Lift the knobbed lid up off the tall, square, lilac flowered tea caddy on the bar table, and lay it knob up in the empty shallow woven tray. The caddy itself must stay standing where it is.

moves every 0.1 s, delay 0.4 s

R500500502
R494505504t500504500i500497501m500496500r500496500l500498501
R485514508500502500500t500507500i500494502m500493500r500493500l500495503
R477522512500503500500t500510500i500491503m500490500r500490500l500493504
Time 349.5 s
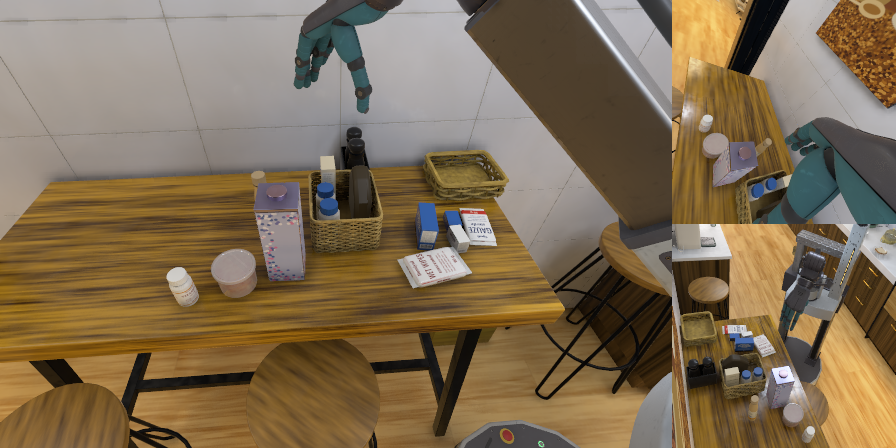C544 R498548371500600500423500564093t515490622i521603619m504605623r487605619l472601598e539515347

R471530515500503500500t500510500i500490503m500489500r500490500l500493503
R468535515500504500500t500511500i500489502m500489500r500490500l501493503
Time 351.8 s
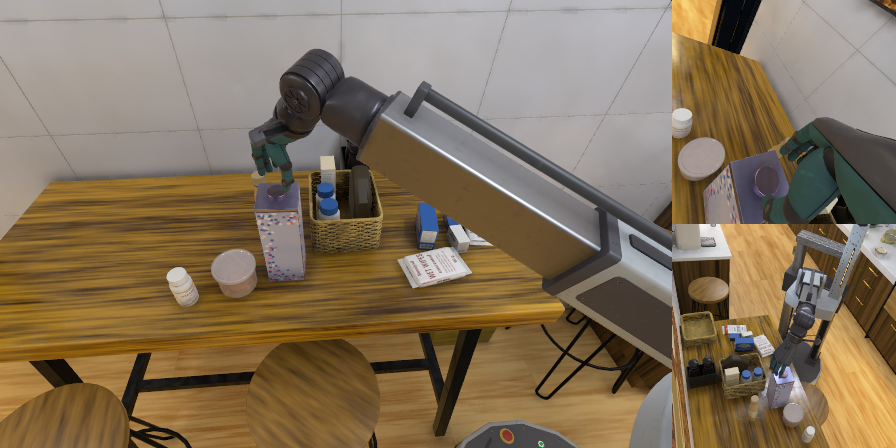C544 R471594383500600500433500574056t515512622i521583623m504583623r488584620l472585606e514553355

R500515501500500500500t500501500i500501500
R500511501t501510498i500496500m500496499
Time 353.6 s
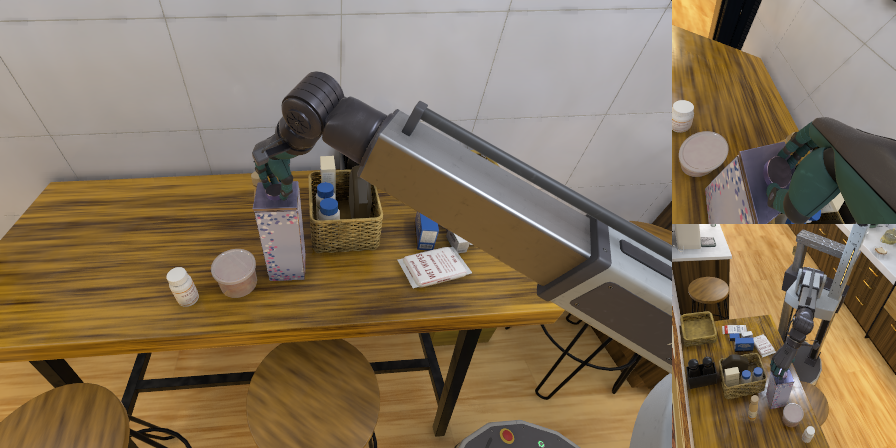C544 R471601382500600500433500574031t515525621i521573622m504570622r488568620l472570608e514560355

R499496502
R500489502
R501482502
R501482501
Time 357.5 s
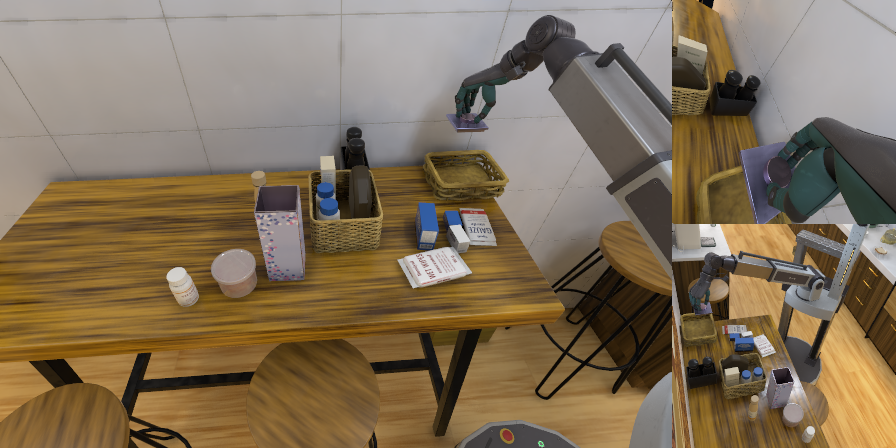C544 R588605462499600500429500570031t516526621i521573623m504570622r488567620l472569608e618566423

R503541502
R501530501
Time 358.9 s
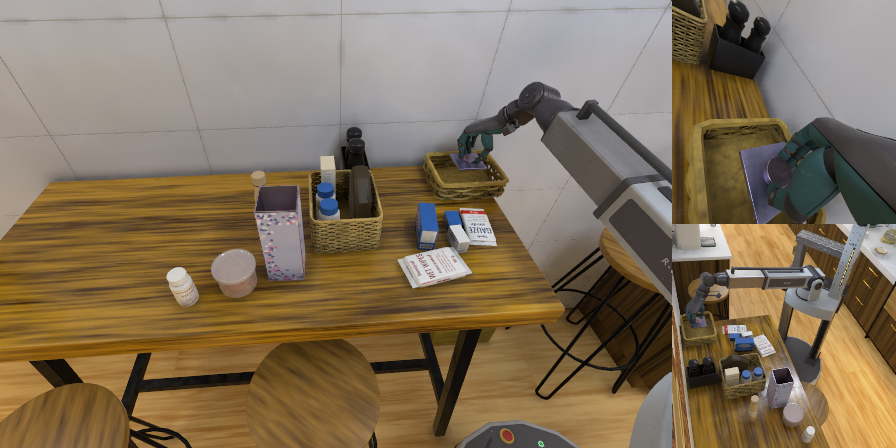C544 R596636467500600500429500570031t516526621i521573623m504570622r488567620l472569608e623591426

R499524500499499500500
R499526500
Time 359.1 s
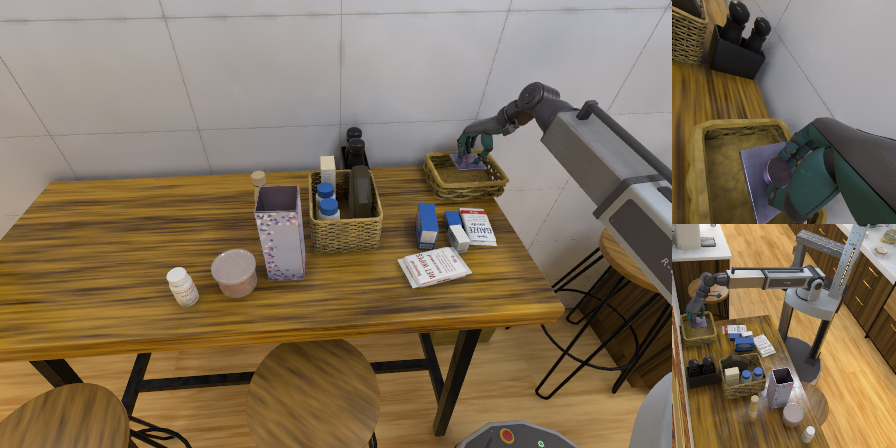C544 R596636467500600500429500570031t516526621i521573623m504570622r488567620l472569608e623591426

R499522500
R500516500
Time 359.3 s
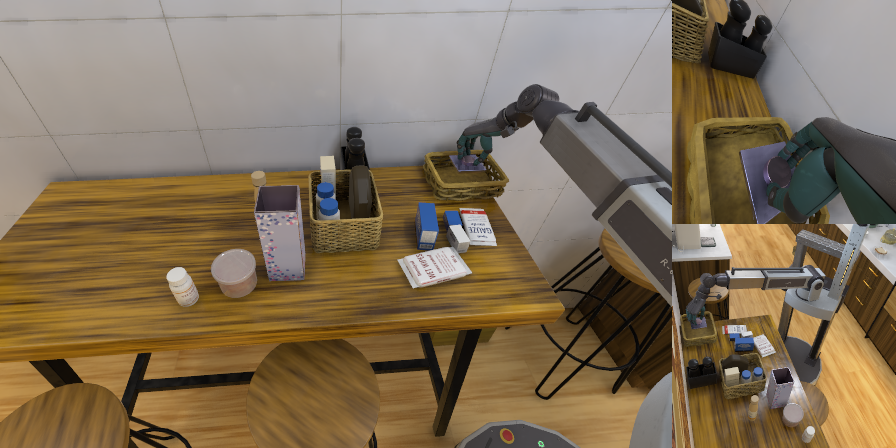C544 R596640467500600500429500570031t516526621i521573623m504570622r488567620l472569608e623594426

R500510500
R499506500
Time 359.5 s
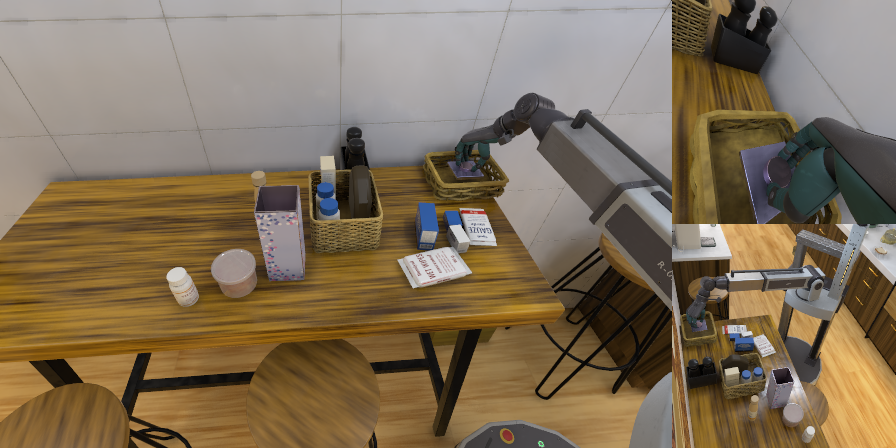C544 R596646467500600499428500569031t516526621i521573623m504570622r488567620l472569608e623599427

R499503501
hold
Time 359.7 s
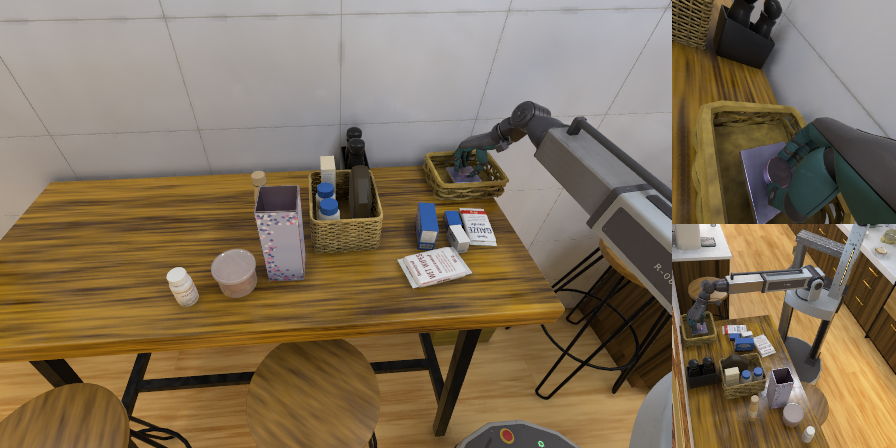C544 R596650467500600499428500569031t516526621i521573623m504570622r488567620l472569608e623602426

hold
Rt501515496i500491499m501495499
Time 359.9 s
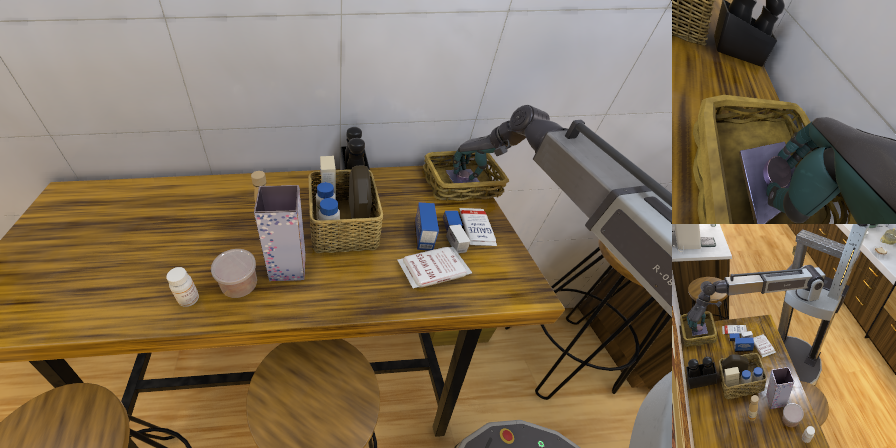C544 R596651467500600499428500569031t516526621i521573623m504570622r488567620l472569608e623603426

R499502501t500505499i500497500m500498500
Rt500499500i500501500m500501500
R499501500r500501500l500501500
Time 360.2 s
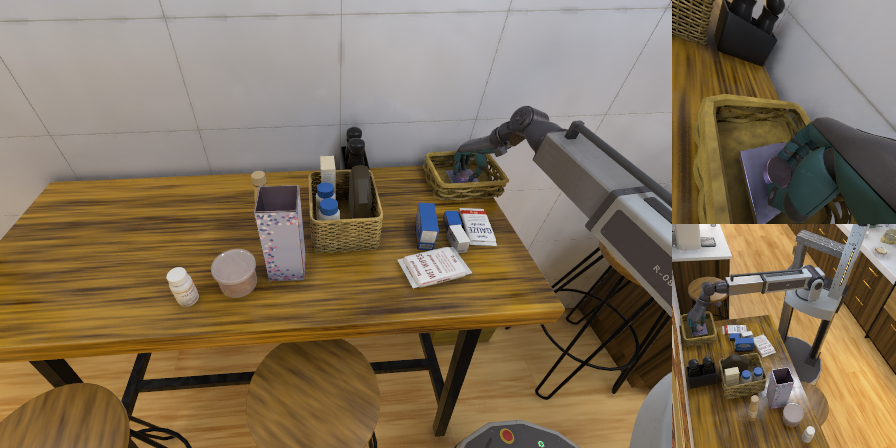C544 R596651467500600500428500569034t516524621i521575623m504571622r488567620l472569608e624603426

R499500500t500499500i500501500m500502500r500502500l500502500
R499498501i500501500r500502500
R500493501t500497500i500503500m500503500r500504500l500504500
R500485500t500492500i500506500m500507500r500508500l500506500
R499474500t500489500i500510500m500511500r500513500l500512498
R499465501t500488501i500512500m500512501r500514500l500515497
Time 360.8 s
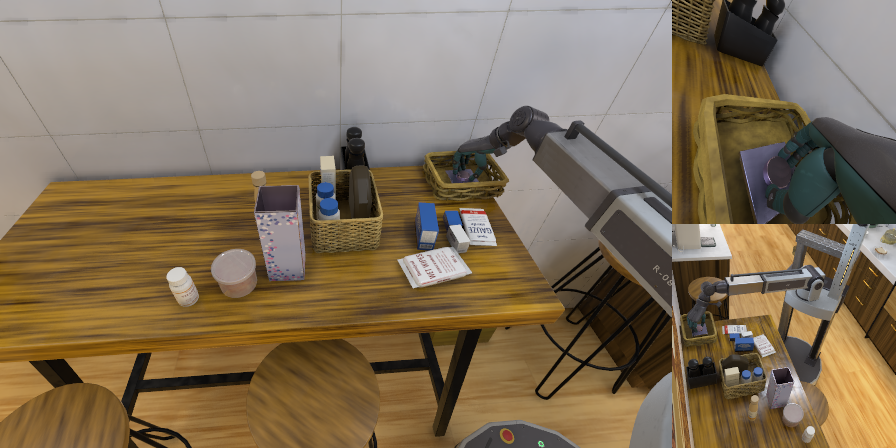C544 R596651467500600500428500569035t516523621i521575623m504572622r488568620l472571608e623603426

R499458501t499488500i500512499m500512500r500515500l500512497
R499456501t499490500i500508499m500509500r500512499l500509497
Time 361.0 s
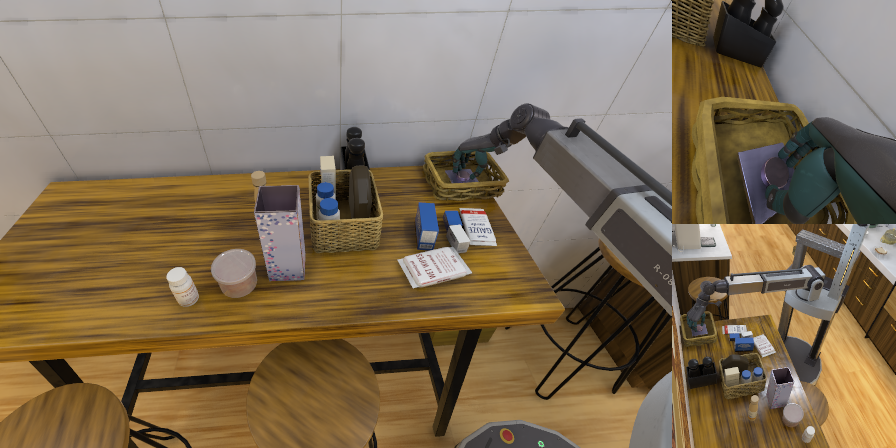C544 R596648467500600500428500570041t516521621i521578623m504575622r488572620l472574608e624600426

R499460500l500505498
R499468500i500501500
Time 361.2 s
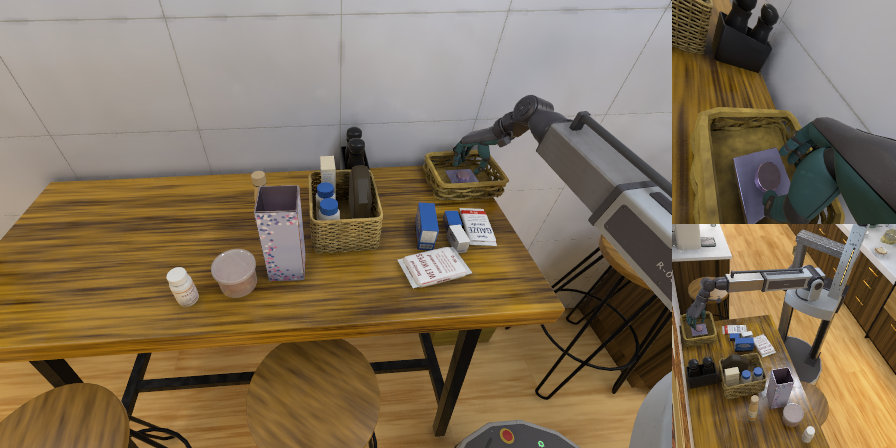C544 R596642467500600500428500569052t516515621i521583623m504581622r488579620l472580607e623597426

R499482501i500499500
hold
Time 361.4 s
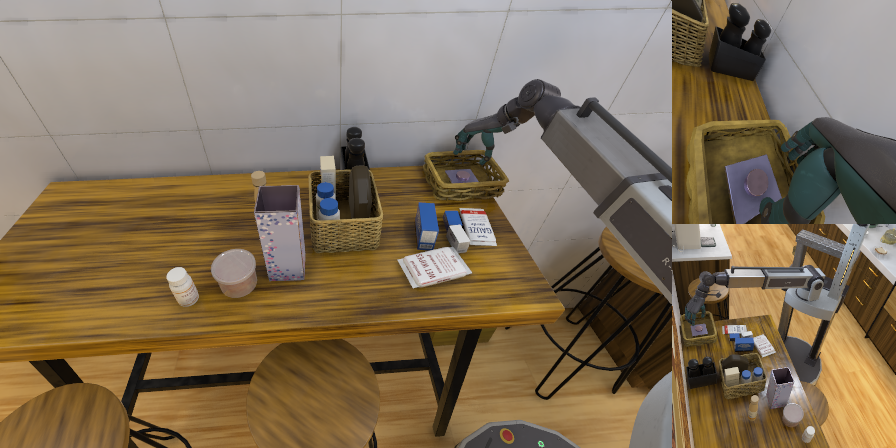C544 R596630467500600500428500569070t515506622i521592622m504589623r488590620l472589604e623585427

hold
hold
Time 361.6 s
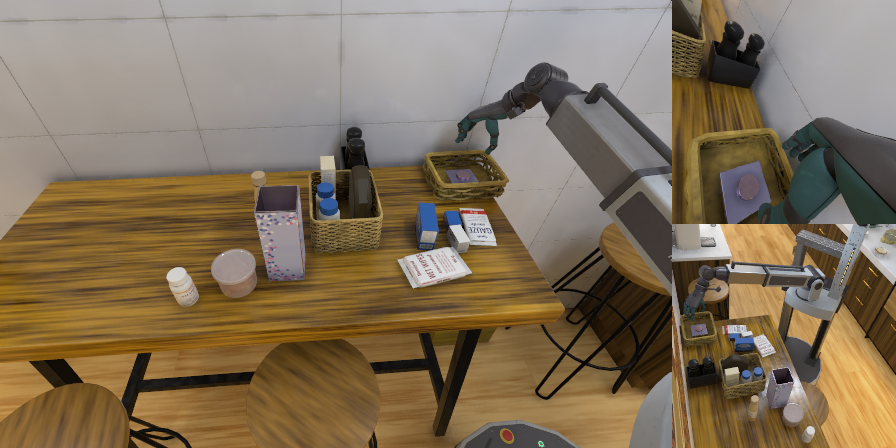C544 R596623467500600500428500569074t515503622i521593622m504591623r488593619l472592603e623579427

hold
hold
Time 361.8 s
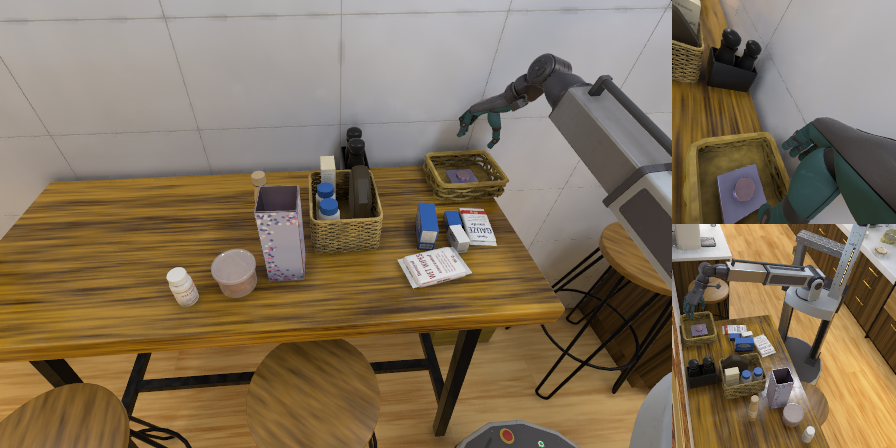C544 R596621467500600500428500569074t515503622i521592622m504591623r488593619l472592603e623578427

hold
hold
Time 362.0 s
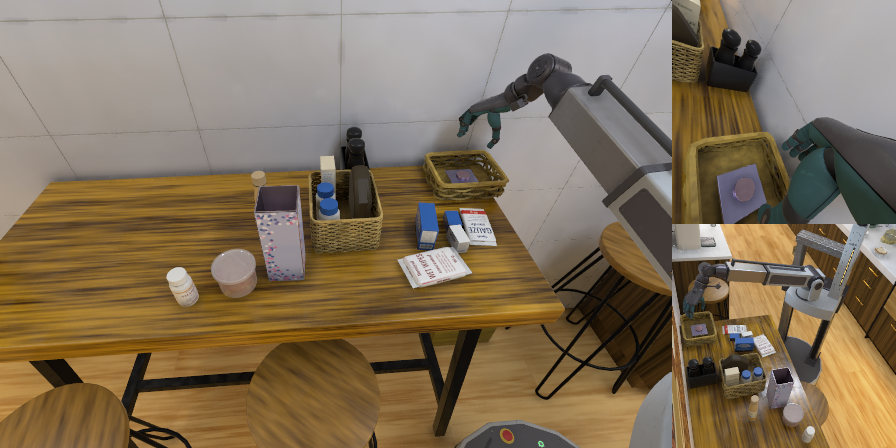C544 R596621467500600499428500569074t515503622i521592622m504591623r488593619l472592603e623578427

hold
hold
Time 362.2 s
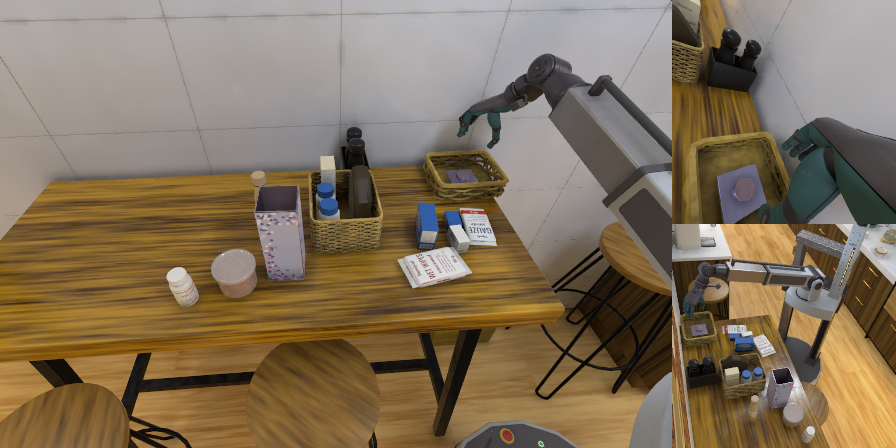C544 R596621467500600499428500569074t515503622i521592622m504591623r488593619l472592603e623578427

hold
hold
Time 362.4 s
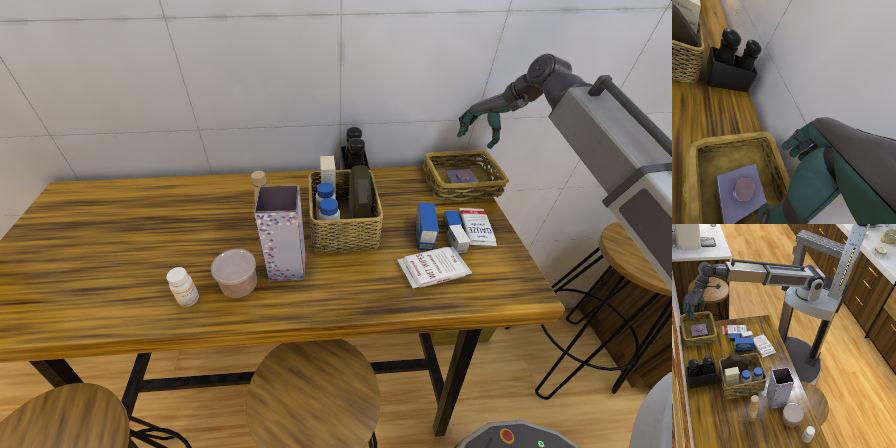C544 R596621467500600499428500569074t515503622i521592622m504591623r488593619l472592603e623578427

hold
hold
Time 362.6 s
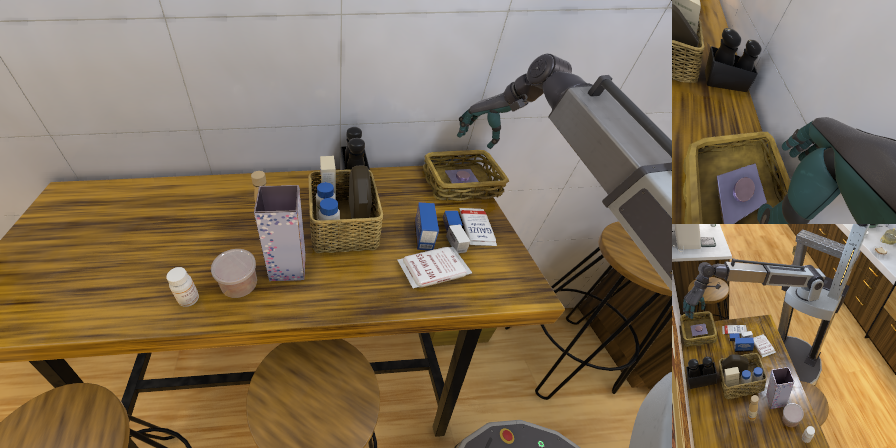C544 R596621467500600499428500569074t515503622i521592622m504591623r488593619l472592603e623578427

done
